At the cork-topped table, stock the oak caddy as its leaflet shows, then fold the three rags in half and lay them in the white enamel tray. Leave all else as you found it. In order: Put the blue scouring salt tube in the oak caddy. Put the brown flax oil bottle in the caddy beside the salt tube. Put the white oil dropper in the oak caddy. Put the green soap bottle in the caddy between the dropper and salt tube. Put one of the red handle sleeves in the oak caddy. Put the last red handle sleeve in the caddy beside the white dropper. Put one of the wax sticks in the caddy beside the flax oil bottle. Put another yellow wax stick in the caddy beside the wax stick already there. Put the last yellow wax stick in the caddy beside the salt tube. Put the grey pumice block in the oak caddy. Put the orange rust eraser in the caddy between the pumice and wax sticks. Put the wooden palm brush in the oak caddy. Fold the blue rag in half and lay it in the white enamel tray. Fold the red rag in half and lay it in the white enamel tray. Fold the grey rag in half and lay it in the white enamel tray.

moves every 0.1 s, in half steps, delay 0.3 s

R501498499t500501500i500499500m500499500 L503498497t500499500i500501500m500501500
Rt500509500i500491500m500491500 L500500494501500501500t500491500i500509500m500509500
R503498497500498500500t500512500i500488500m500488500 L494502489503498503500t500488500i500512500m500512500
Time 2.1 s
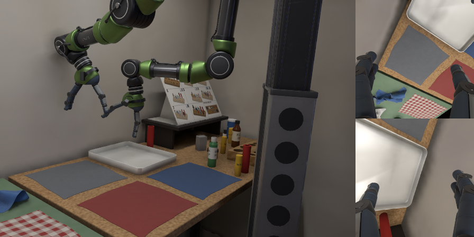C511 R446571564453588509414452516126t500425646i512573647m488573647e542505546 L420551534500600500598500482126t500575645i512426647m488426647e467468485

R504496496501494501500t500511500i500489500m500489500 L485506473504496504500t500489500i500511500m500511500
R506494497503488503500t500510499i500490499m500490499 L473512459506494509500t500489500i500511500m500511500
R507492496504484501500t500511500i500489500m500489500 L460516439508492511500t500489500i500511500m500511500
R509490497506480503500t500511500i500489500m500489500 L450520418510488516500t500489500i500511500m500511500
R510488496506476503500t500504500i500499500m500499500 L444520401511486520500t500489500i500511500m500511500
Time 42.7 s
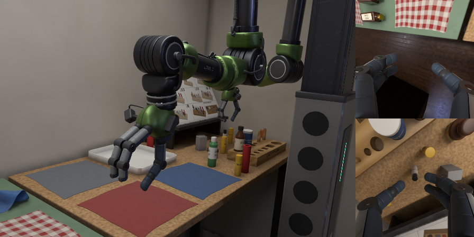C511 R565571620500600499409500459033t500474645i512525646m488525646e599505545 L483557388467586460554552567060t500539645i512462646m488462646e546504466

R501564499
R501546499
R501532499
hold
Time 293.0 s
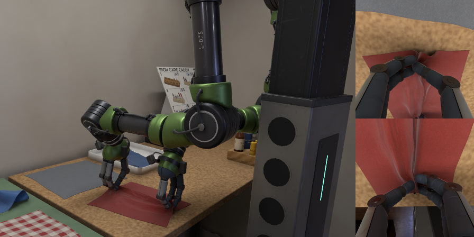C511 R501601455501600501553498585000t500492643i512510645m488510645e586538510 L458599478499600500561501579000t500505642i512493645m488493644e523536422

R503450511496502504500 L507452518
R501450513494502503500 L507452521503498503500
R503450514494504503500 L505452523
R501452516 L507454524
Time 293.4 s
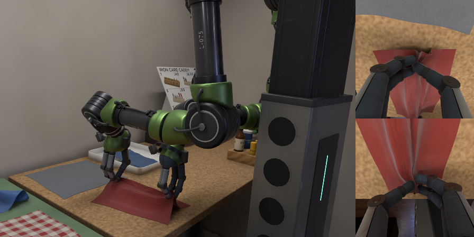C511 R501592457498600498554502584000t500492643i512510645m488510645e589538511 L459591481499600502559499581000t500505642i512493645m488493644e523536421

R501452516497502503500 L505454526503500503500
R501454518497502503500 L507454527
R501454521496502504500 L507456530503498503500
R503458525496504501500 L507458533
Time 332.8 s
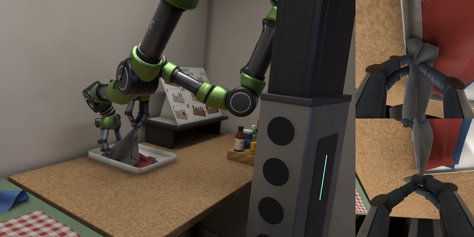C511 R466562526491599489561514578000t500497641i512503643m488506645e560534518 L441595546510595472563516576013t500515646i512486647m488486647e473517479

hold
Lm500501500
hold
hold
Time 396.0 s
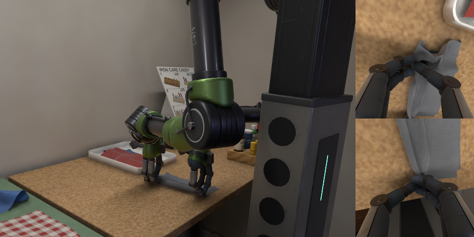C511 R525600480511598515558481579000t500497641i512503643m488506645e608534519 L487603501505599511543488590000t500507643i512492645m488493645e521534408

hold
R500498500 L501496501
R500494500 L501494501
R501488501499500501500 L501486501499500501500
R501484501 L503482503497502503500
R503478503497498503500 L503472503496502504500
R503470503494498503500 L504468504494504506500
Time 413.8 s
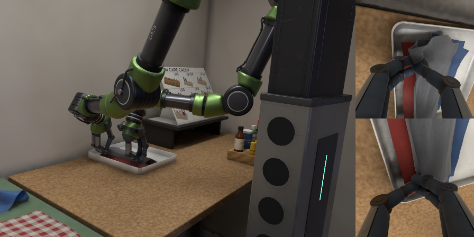C511 R469596531516597520559475577000t500497641i512503643m488506645e556533515 L433596556509596528558473577000t500505642i512494645m488493645e475525466

R518498519 L517496517497502503500
R517498520 L518496519
R517498520499500501500 L517496520
R517496520 L517496520499500501500
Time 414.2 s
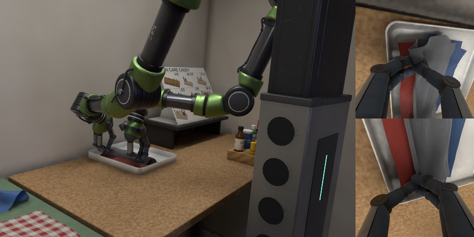C511 R471596534515597520559475577000t500497641i512503643m488506645e557533516 L435596558508596528558473577000t500505642i512494645m488493645e475525467

R515496516499500501500 L515496519
R514498514 L514496514
R510498510499500501500 L511496509499500501500
R507498507 L507498504
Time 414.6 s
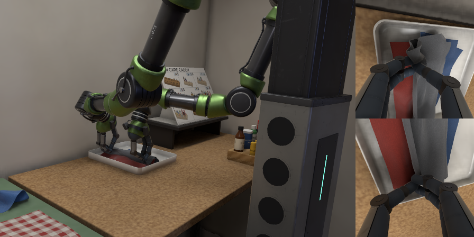C511 R474595537515597519559476577000t500497641i512503643m488506645e559534516 L437596562507596526559475577000t500505642i512494645m488493645e476524469

hold
hold
hold
R503496500 L503496500
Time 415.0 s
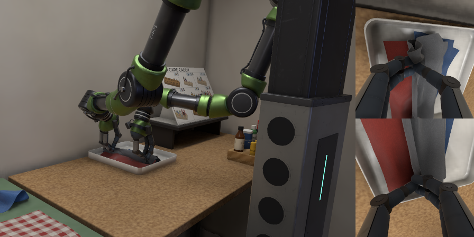C511 R475595539514597518559477577000t500497641i512503643m488506645e560534516 L438596563507596525559476577000t500505642i512494645m488493645e476524470

R504494501 L506492503499500501500
R507488504499500501500 L507488507497500503500
R508482509497500503500 L510482510494500506500
R513476513496500504500 L511474514493500507500
R514470517496500504500 L515468516490500510500
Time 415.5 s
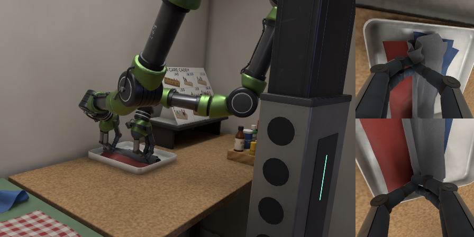C511 R475595539514597518559477577000t500497641i512503643m488506645e561534516 L439595564506597525559476577000t500505642i512494645m488493645e476524470

R517466520496500504500 L518464519489500508500
R517464520494500503500 L520464520487500510500
R517464520494500503500 L518464521487500510500
R517464520496500504500 L520464523487500510500
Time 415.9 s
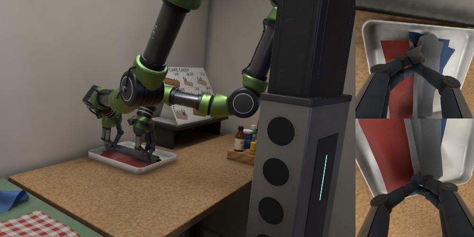C511 R477591541512598516560480578000t500497641i512503643m488506645e562535517 L440592566502598521560482578000t500505642i512494645m488493645e478524472

R518466519496500504500 L518464521487500510500
R518466519496500504500 L520464523487500510500
R517466520494500503500 L518466521487500510500
R517466520494500503500 L520464523489500511500
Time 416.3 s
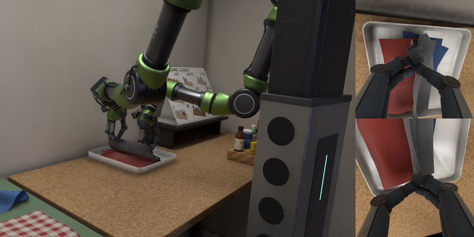C511 R479585545509599512560484578000t500497641i512503643m488506645e564535518 L443585570497599513561492579000t500505642i512494645m488493645e479522475

R517464520496500504500 L520466523489500511500
R517466520496500504500 L520466523487500510500
R518466519496500504500 L520466523487500510500
R517466520494500503500 L521466521486500511500
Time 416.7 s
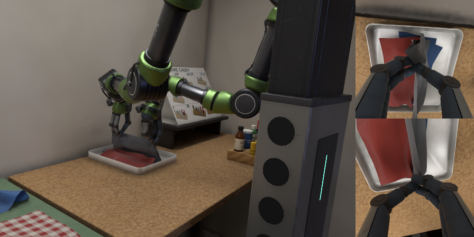C511 R482580548508599510560488579000t500497641i512503643m488506645e565535519 L446581573492599506561500579000t500505642i512494645m488493645e481520480

R517468520494500503500 L520466523486500511500
R518470521 L521468524486500511500
R520472523496500504500 L522472526487500510500
R522476526 L525476529487500510500
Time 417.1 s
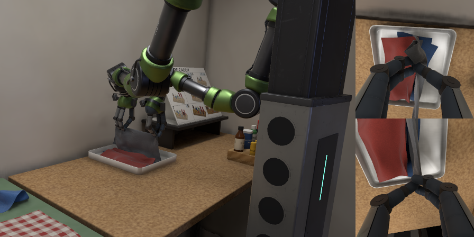C511 R485574552505600506561492579000t500497641i512503643m488506645e566535520 L449575578485599498561511579000t500505642i512494645m488493645e482516486

R524482527496500504500 L527482530489500511500
R524486530 L528486531487500510500
R524492530496500501500 L528490531489500511500
R524494530 L527492533489500511500
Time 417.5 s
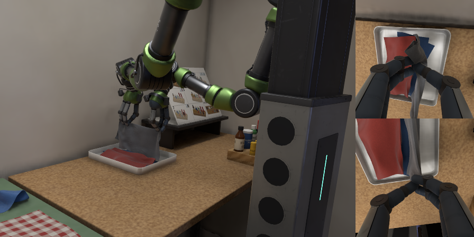C511 R487570556503600505561494579000t500497641i512503643m488506645e567535521 L452571582480598491560519578000t500505642i512494645m488493645e484511493

R522496526499500501500 L524496530490500510500
R518498521499500501500 L521496524491500506500
R514498514 L515496516496500504500
R508498509 L510496507497500503500
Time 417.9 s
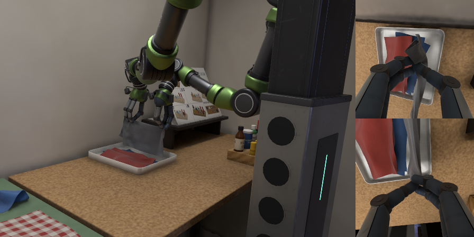C511 R491569561502600502561497579000t500497641i512503643m488506645e567535522 L456570588474595484558529576000t500506642i512494645m488493645e486504501

hold
hold
hold
L501498499
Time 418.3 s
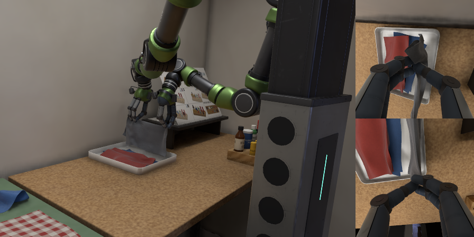C511 R493569564501600502561498579000t500497641i512503643m488506645e568535523 L458570590472594481558532575000t500505642i512494645m488493645e486499504

hold
hold
hold
hold
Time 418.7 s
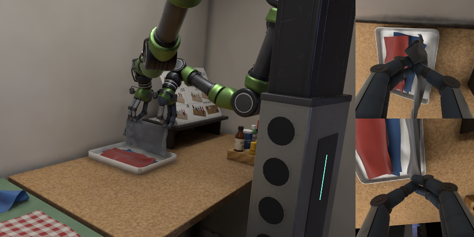C511 R493569564502600502561498579000t500497641i512503643m488506645e568535523 L458570590472594481557532575000t500505642i512494645m488493645e486499505

L500498494
hold
L499498493
hold
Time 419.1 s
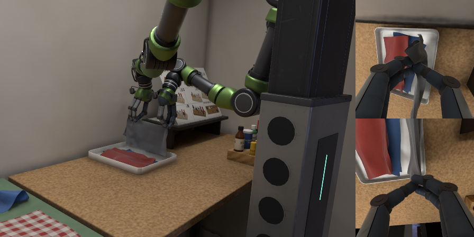C511 R493569564502600502561498579000t500497641i512503643m488506645e568535523 L458570591472594481558532575000t500505642i512494645m488493645e487499505

hold
hold
hold
R499500496
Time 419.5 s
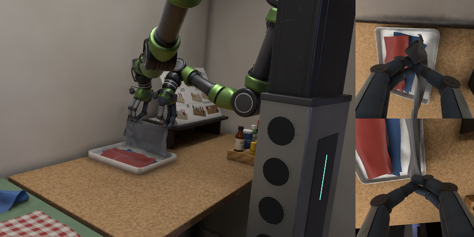C511 R493569564502600502561498579000t500497641i512503643m488506645e568535523 L458570590472594481558532575000t500505642i512494645m488493645e486499504

R499502496 L500500497501500499500
R499506496501500499500 L501502496504500496500
R500508497504500499500 L500506494509500494500
R501512496507500496500 L499512493513500490500
R500516494509500494500 L496516493516500487500
R499518493510500493500 L494518491517500486500
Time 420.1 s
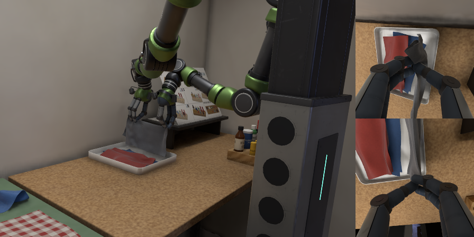C511 R493570564502600502561497579000t500497641i512503643m488506645e568535523 L458570590474595483558530576000t500505642i512494645m488493645e486500503

R496518493510500493500 L496516490517500486500
R493516490509500494500 L493516487518500487500
R492516486509500494500 L492514483517500486500
R489514480507500496500 L489512480516500487500
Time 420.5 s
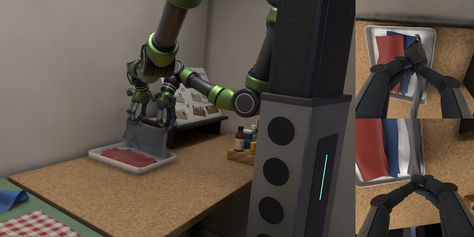C511 R493573563505600507561491579000t500497641i512503643m488506645e568535522 L458573590480598491560519578000t500505642i512494645m488493645e485506498

R485512476506500494500 L486510477514500489500
R483510474504500496500 L486510477514500489500
R483510474504500496500 L483510477513500490500
R485510476504500499500 L483512477513500490500
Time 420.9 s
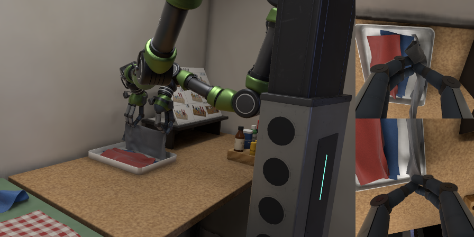C511 R491576560509599512560485578000t500497641i512503643m488506645e567535521 L456576587488599501561506579000t500505642i512494645m488493645e483511492

R485512476504500499500 L486514477511500492500
R486514477 L486516477511500492500
R486516477503500497500 L487518479511500492500
R487516482 L489516483510500493500
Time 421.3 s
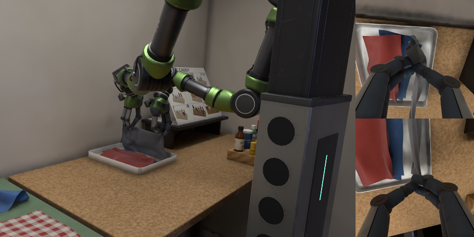C511 R488577557510599514560483578000t500497641i512503643m488506645e567535520 L454578584493599508561498579000t500505642i512494645m488493645e482515487

R490512484 L490514484509500494500
R493508487 L494510489
R497504491 L497506491503500497500
R497502494 L499502496
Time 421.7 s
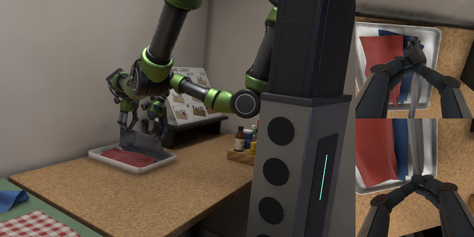C511 R486580554512598515560481578000t500497641i512503643m488506645e566535519 L452581581497599513561492579000t500505642i512494645m488493645e481518483

hold
hold
hold
hold
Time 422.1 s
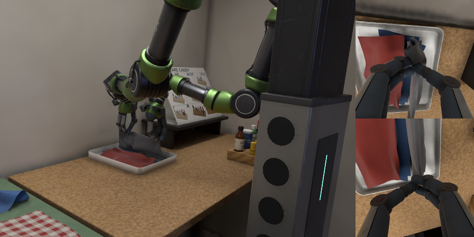C511 R485581553512598515560481578000t500497641i512503643m488506645e566535519 L451582581498599514561490579000t500505642i512494645m488493645e481519482

hold
hold
L503498500
hold
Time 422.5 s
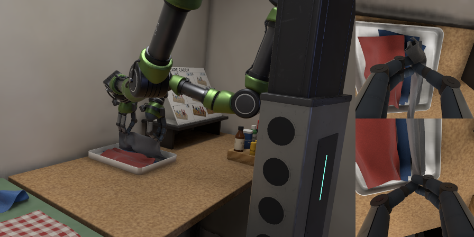C511 R485581553511598515560481578000t500497641i512503643m488506645e566535519 L451582581498599514561490579000t500505642i512494645m488493645e481519482

hold
hold
hold
R501500496 L500500497
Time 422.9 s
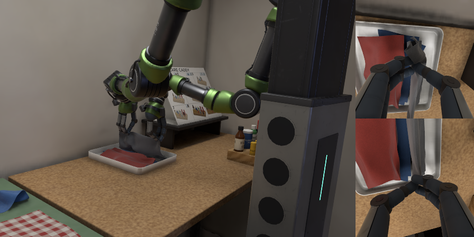C511 R485581553511598515560481578000t500497641i512503643m488506645e566535519 L451582581498599514561490579000t500505642i512494645m488493645e481518482

R500502494 L499500496
R497504491 L497504491499500501500
R496508490 L494508489497500503500
R492510486 L490510484494500506500
